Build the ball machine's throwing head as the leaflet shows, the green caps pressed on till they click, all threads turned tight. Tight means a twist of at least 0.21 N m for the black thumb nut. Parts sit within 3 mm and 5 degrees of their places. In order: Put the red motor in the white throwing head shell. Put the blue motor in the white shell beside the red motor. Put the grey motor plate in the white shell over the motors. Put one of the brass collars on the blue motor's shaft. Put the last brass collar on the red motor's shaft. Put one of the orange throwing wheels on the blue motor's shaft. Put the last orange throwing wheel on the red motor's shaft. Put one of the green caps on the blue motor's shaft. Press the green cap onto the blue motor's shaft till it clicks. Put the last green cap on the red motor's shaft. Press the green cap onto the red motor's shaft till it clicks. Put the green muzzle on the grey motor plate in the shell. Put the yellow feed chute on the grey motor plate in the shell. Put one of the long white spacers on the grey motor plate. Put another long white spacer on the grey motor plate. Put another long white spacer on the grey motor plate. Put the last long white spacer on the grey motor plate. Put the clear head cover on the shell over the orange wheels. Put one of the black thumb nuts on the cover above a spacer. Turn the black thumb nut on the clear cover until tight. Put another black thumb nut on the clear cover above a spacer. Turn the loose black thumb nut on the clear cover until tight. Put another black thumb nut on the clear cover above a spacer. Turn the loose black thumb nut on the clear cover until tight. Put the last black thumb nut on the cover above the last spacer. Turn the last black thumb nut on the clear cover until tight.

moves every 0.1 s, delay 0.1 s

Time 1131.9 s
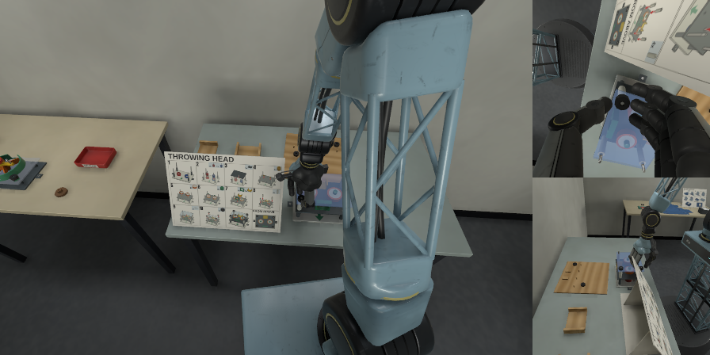C552 R538680377500600500481500598029t500473676i530525678m500525678r470525678e534509322

R500500500t500501500i500501500r500499500
Rt500504499i500499500m500497499r500499500
Rt500508497i500497499m500494498r500497499
Rt500512495i500494498m500492497r500495498
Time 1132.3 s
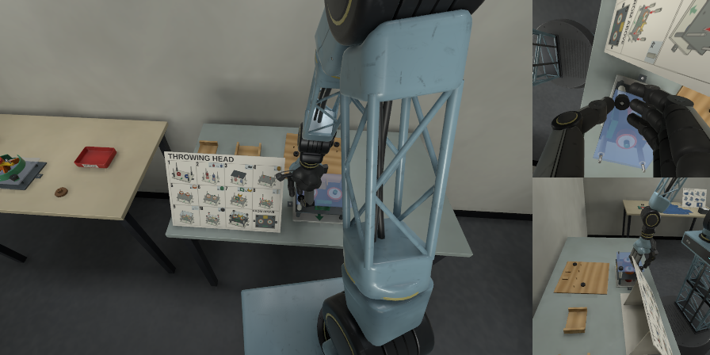C552 R538680377500600500482500598025t500476676i530522678m500525678r470522678e534509322

Rt500511496
R500501500500499500500t500511496i500496499m500491498r500496499
hold
hold
